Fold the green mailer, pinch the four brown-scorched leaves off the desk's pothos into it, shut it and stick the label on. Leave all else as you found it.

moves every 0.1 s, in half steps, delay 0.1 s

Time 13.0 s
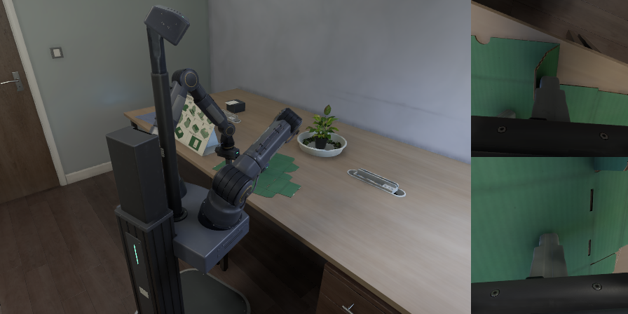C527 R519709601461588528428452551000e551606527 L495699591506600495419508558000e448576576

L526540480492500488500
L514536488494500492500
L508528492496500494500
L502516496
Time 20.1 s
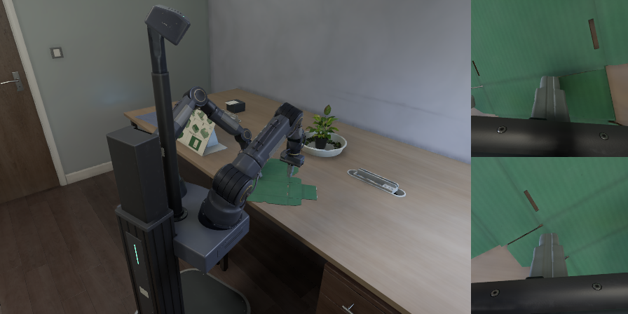C527 R572703586497600502418496558000e551599523 L534706591539588472429548551000e454602595

R526536516 L494538496
R508530514 L494540496
R498520508 L494540496
R490510508
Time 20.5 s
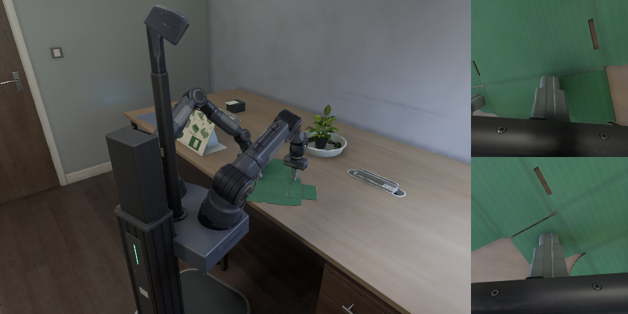C527 R577709588500600500418500558000e552608528 L534707591541587472429549551000e454603596

R486510512
R484506514
R482502514
R488494508
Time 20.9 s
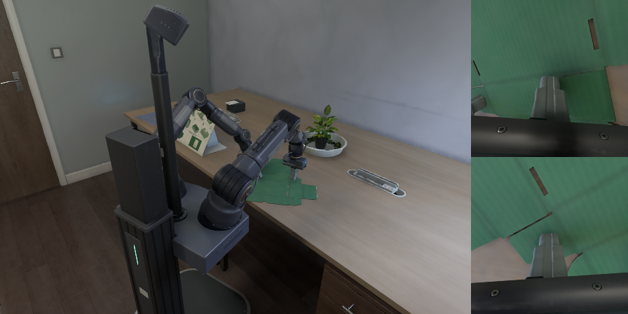C527 R576709589501600500418501558000e551608529 L534707591541587473429549551000e453603596

R496486502
R498474502
R492466504
R484462510
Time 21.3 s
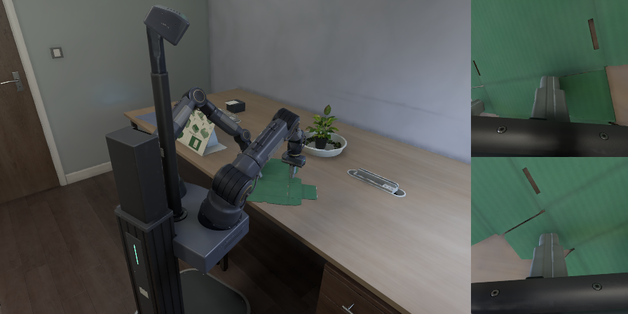C527 R574705590500600500418500558000e550606529 L534707591541587472429549551000e453603596

R478462518
R468466523
R459472529
R451484535502500504500
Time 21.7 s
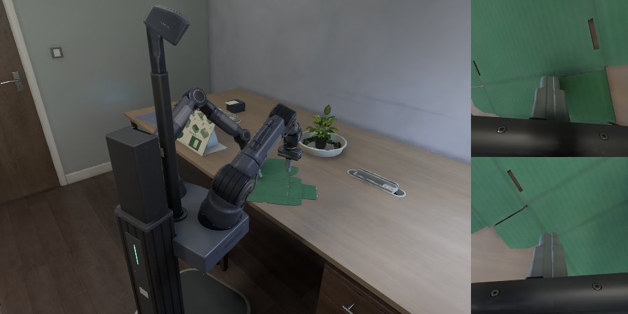C527 R568698594500600500418500558000e546602529 L534707591541587472429549551000e453603596

R449498537506500510500
R453516535508500512500
R457528531510500512500
R464538525508500512500
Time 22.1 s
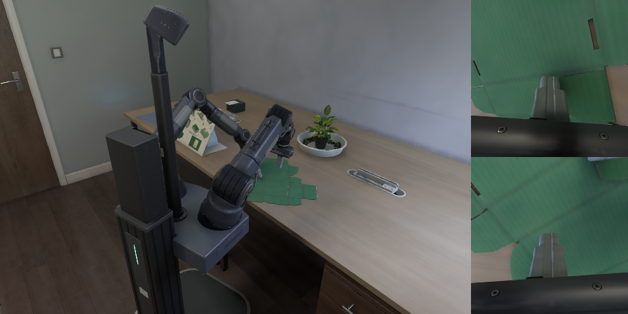C527 R558699602494600504419492557000e543603532 L534707591541587472429549551000e453603596

R474540518508500510500
R486538512506500508500
R494528506504500506500
R496518502
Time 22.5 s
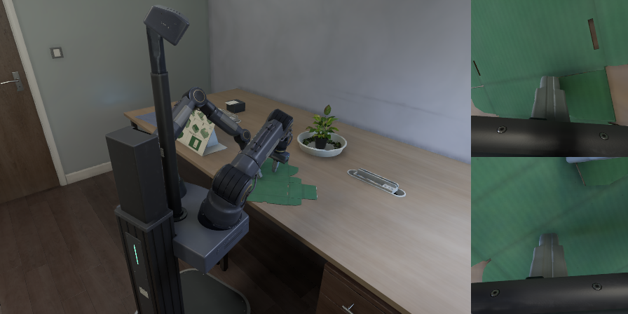C527 R553706605487599509419485557000e545609534 L534707591541587472429549551000e453603596

R498510500
hold
hold
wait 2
R496468504504500504500
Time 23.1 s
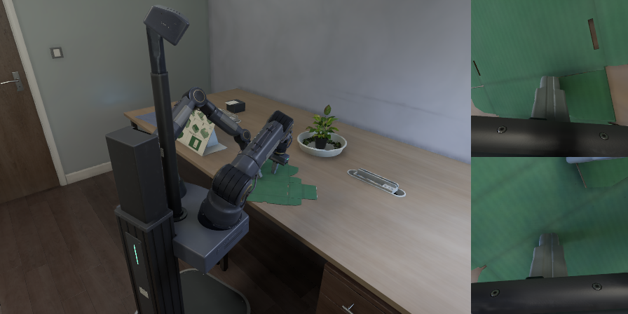C527 R552709606486599510419483557000e545611535 L534707591541587472429549551000e453603596

R488438502506500506500
R483444468502502502500
R479468430498500498500e505430452
R486486408494500494500e507432446
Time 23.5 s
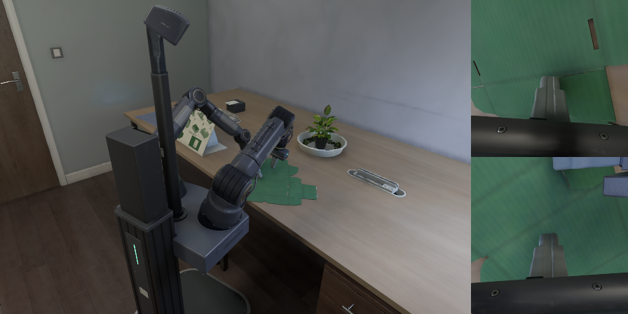C527 R550699603484598512420480557000e546603530 L534707591541587472429549551000e453603596

R496494402494500492500e501438448
R506502402492500492500
R512510404492500492500
R516514402492500490500
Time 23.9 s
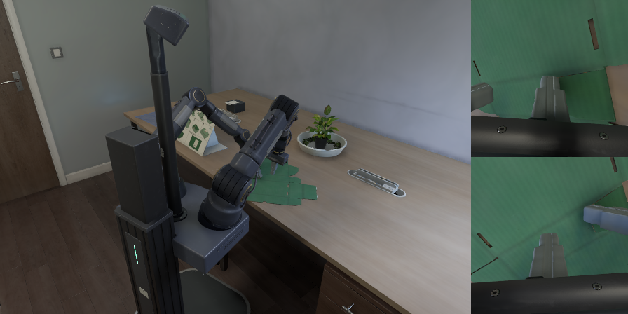C527 R548698586489599509419486557000e546590519 L534707591541587472429549551000e453603596

R518516404492500490500
R516520406490500490500
R512526410492500492500
R499536432494500494500
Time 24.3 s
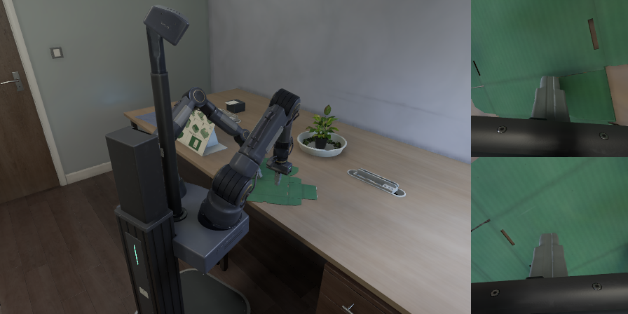C527 R552701562497600503419496558000e545582512 L534707591541587472429549551000e453603596

R489544454
R488536482
R492522500
R490512508
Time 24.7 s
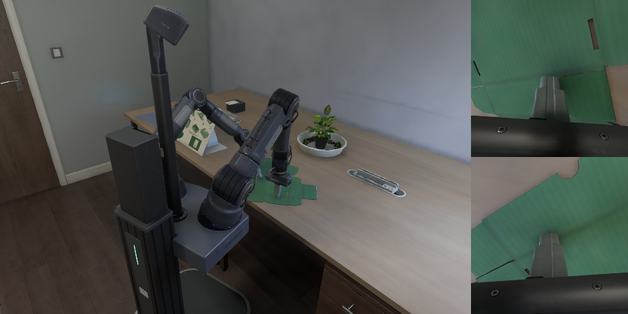C527 R551709551500600500419500558000e544583513 L534707591541587472429549551000e453603596

R484512512
R482508514
R484504512
R492496508
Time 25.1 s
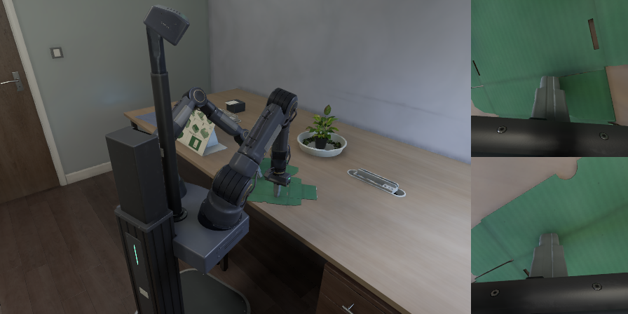C527 R550709552501600499419501558000e543582514 L534707592541587473430549551000e454603596

R496486504
R498476504
R492470506
R484464512
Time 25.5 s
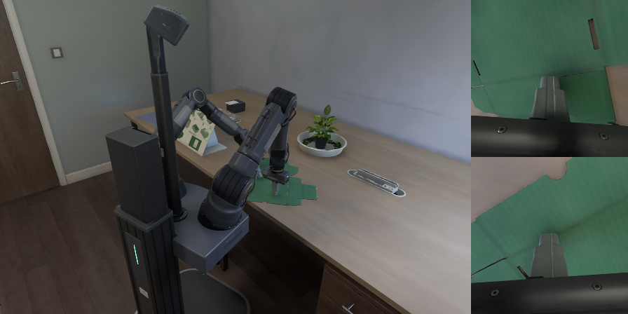C527 R548706553500600500419500558000e542581513 L534707592541587473430549551000e453603596

R478462516
R470466525
R459474531
R451486535504500504500
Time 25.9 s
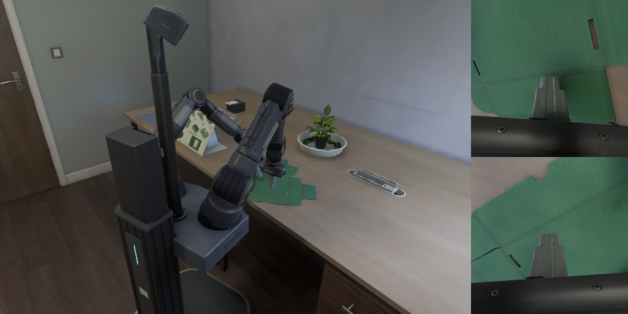C527 R544699555500600500419500558000e538577511 L534707592541587473430549551000e453603596

R449500537508500510500
R453514535508500512500
R457528531508500512500
R466538525508500512500
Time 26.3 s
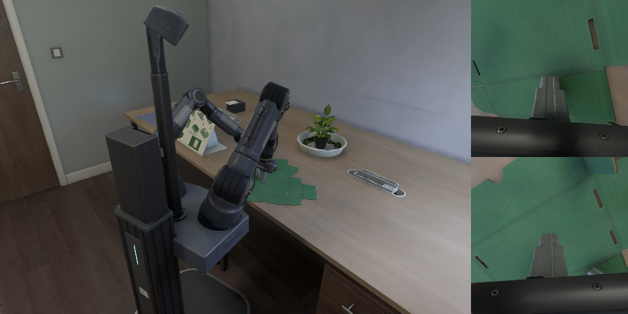C527 R532698564495600504419493558000e536578514 L534707592541587473430549551000e453603596

R476542518508500510500
R486536510506500508500
R492528506504500506500
R498518504
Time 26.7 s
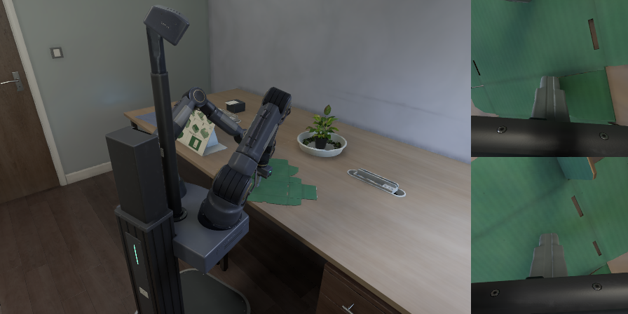C527 R526706568487599509420484557000e539584519 L534707592541587473430549551000e453603596

R498506502
R494472504504500502500
R490442508506500506500
R492456504
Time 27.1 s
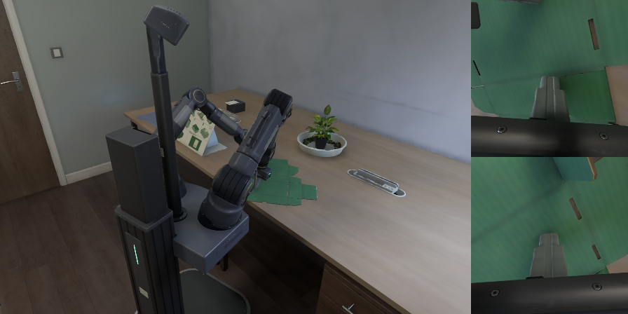C527 R525706569485598511420482557000e540584519 L534707592541587472430549551000e453603596

R498486502
R500500500 L494540494500500506500
hold
hold
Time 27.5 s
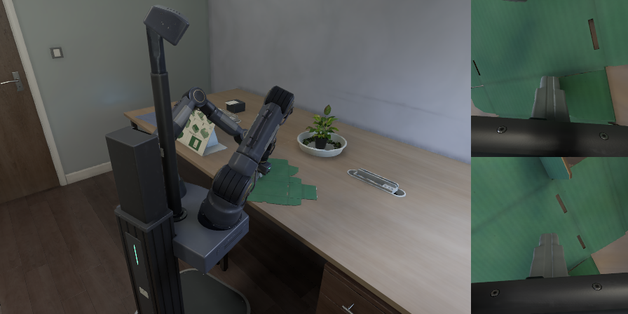C527 R524700570483598512420479557000e540581515 L534707592541587473430549551000e453603596

hold
hold
R502502500
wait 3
R540484487500496502500
R581470473500490502500
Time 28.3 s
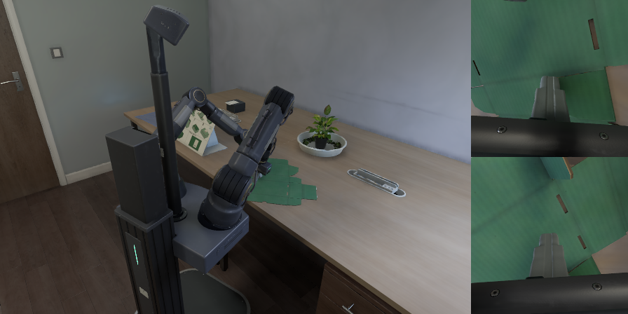C527 R525700569483598512420479556000e540581515 L534707592541587473430549551000e454603596

R602476476502482504500
R604492488502476506500
R604500494502472506500
R606502496502472506500
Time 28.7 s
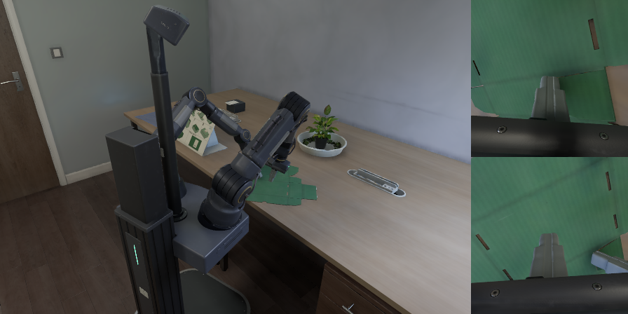C527 R547696565478597510414476544000e552584505 L534707592541587473429549551000e453603596

R606504496504472506500
R604508496504472506500
R586530496502476506500
R566550497502480504500
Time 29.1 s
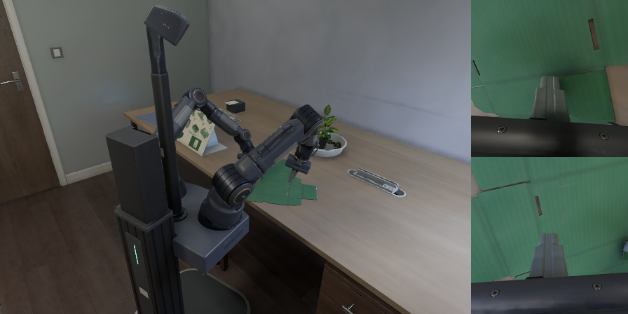C527 R567697565472596508408471527000e563594501 L534707592541587473429549551000e453603596

R534552499e526552508
R510540500e514532506 L494536494
R500528500e506518506 L494518494
R498520502 L498496492
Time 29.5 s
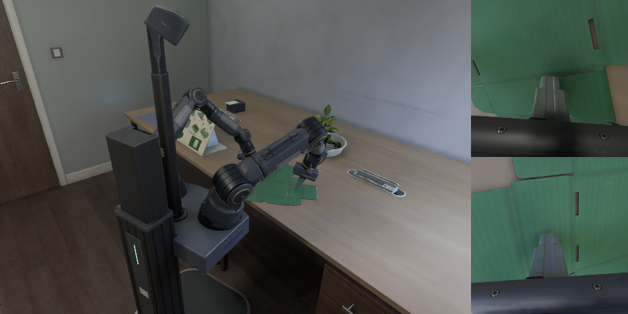C527 R576708564469595506407469518000e569605503 L534707592540587473429549551000e453603596

R498514500 L522464480500498504500
R496514498 L551438467500492502500
R496514498500500500500 L551452453500480500500
L539480443500468500500
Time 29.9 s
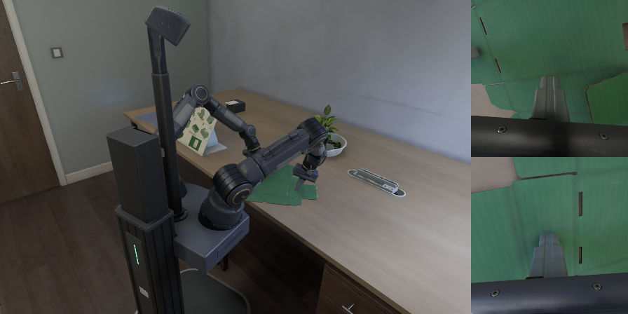C527 R576709564470595506407469518000e569606503 L541698587540588474426547548000e457598591

R496514498 L531498441500462500500
L527508440500462500500
L523524446500466500500
L519538456500472500500
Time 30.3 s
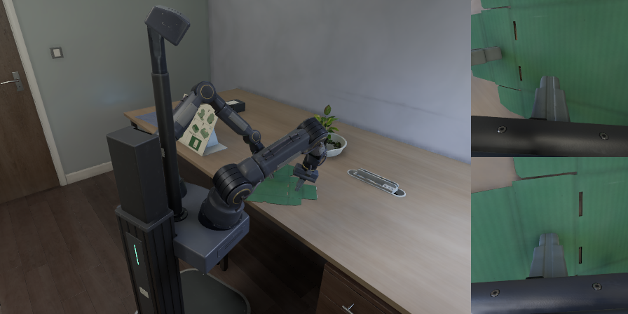C527 R576709564470595506407469518000e569606503 L547698575545588484417547528000e466591578

L510540474500484500500
L502538490500494500500
L498528500
L498520500
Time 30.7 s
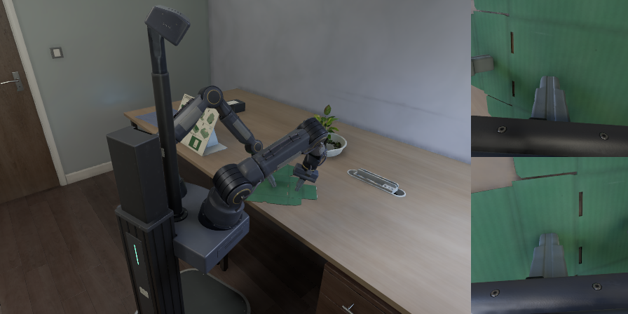C527 R576709564469595506407469518000e569606503 L550707569546588491413547517000e474594571

L498512498
L498512498
hold
hold
R504514480500510500500 L510510490500510502500
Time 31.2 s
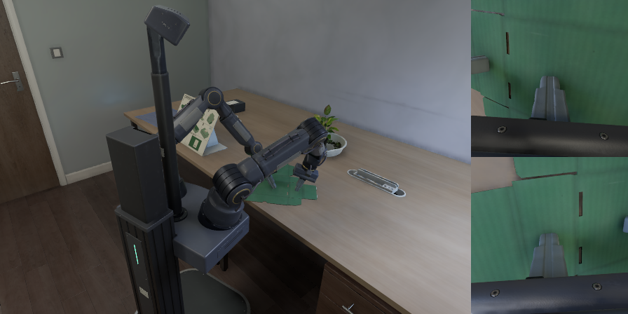C527 R576709564470595506407469518000e569607503 L550708569547588491414548517000e474595572

R515514464500520500500 L520510482500522502500
R519514452498526500500 L528512477500528500500
R517514450498528500500 L528514477500526500500
R515514448498528502500 L526512474500526500500
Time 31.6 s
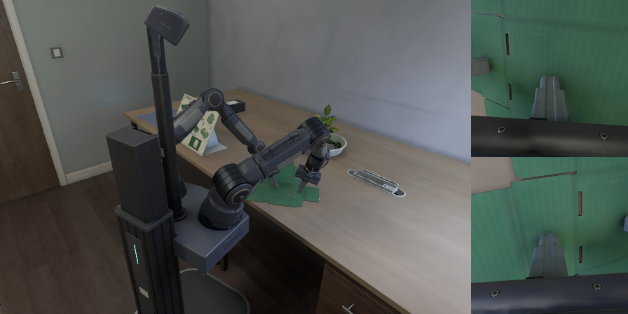C527 R579709560471595511409469529000e570604498 L553708567545588485416547527000e475598573

R513516450496526502500 L526512476500526500500
R511514452496526502500 L526514476500528500500
R509516452498526502500 L526514478500528500500
R507516452498526502500 L524512476500526500500
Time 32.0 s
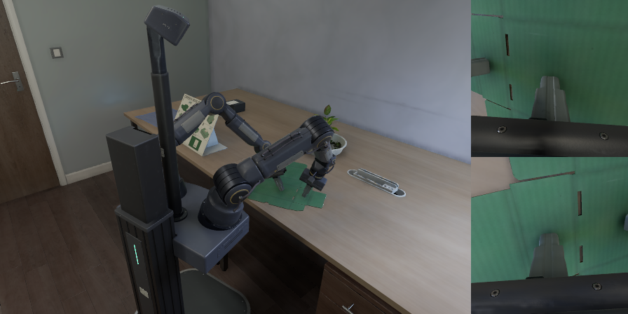C527 R583709551474595516417469546000e570600491 L559708563542588477423547543000e478603575

R507514452496528502500 L526512476500526500500
R505514456496528502500 L526514476500526500500
R503514458496526502500 L524514478500528500500
R501514458496526502500 L524512476500528500500
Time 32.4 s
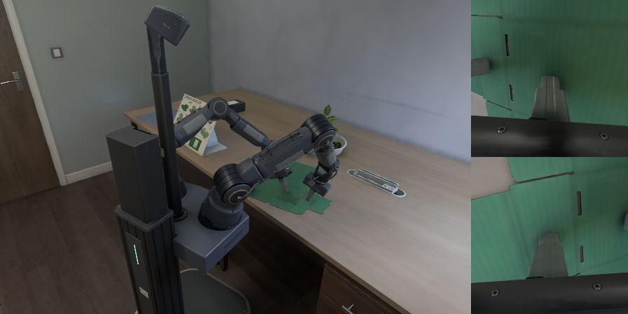C527 R586709544477595521425469559000e570597485 L564708559537588471431547555000e481609575

R501514460498526502500 L522512478500524500500
R497514472 L514512484500516500500
R494514486498506502500
hold
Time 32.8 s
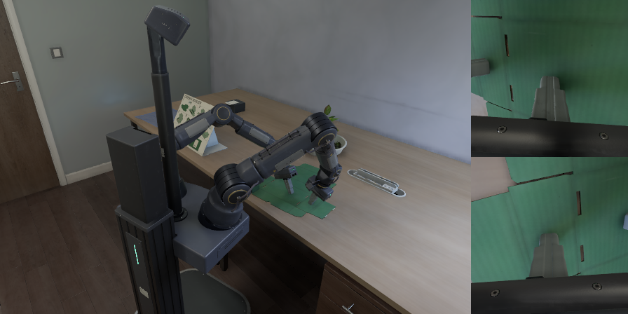C527 R587709537481595525437469571000e569594480 L569708556531588464442547566000e484616574

hold
R506482498492498500500 L498518496
R524456504488498494500 L496524496
R552458519484496486500 L494526496
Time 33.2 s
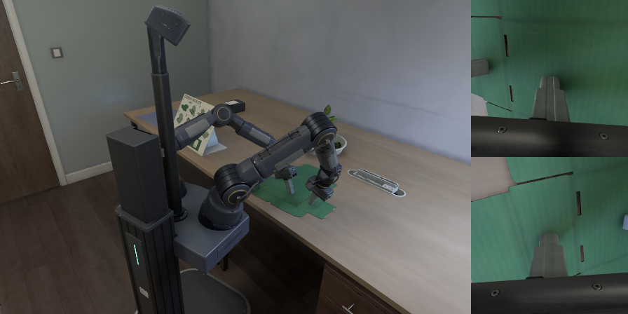C527 R587708536481595524438469572000e568593481 L569708556531588464443547567000e484616574

R572480525480492482500
R581500532476492480500 L494524496
R581510532476492480500
R558528525484494486500
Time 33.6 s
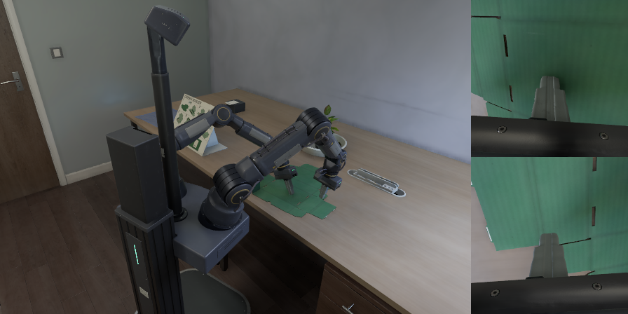C527 R603702541492599508432489572000e566594492 L569709556532588464443548567000e484616574

R534542519492496490500
R514536512
R500520508
R490508508
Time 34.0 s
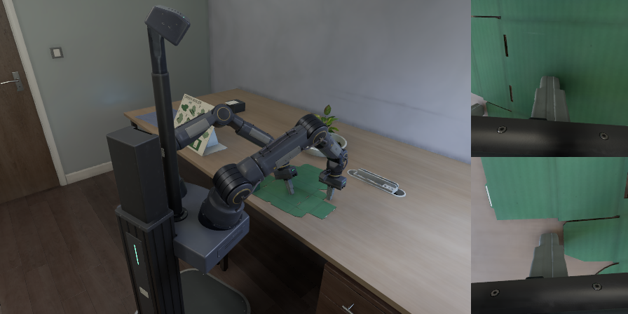C527 R611710546500600500429500570000e568603501 L569709556532588464443548567000e484616574

R486506514500500500500
R484502514
R486498512
R492490504
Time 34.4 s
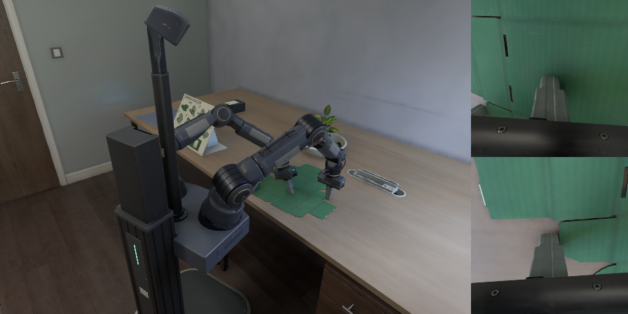C527 R610710547500600499429501570000e567603503 L569709556532588464443548567000e484616574

R492480504
R490472506
R486468510
R480464518
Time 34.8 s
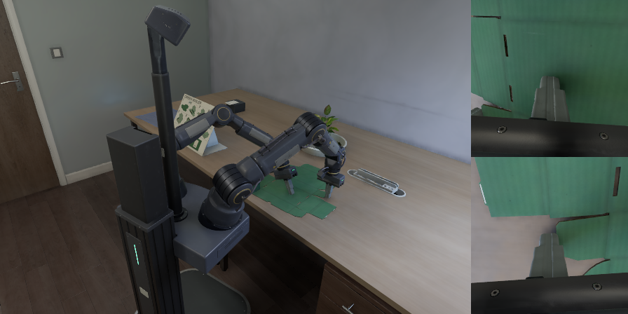C527 R610707547501600499429501570000e566601502 L569709556532588464443548567000e484616574

R472460525
R461464535
R453474543
R445490549506500508500e494496510
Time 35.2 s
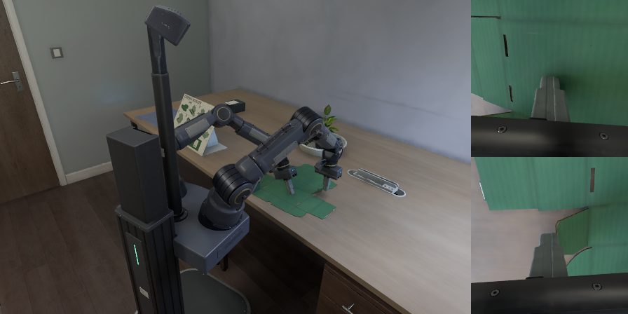C527 R606698551501600499429501570000e563596503 L569709556532588464443548567000e484616574

R447502549510500510500
R455514541510500510500 L494524496502502502500
R459526537510500510500
R469536529510500510500
